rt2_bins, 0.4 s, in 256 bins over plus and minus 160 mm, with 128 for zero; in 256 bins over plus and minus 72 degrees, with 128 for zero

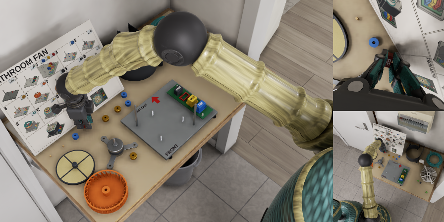R 878 -109 898, 5 -10 -99, 46 -88 11, 14. Base. Camera 242 423 2008, 29 -52 -80, -87 -49 0

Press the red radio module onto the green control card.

0 117 116 154 128 128 133 255 128 128 128
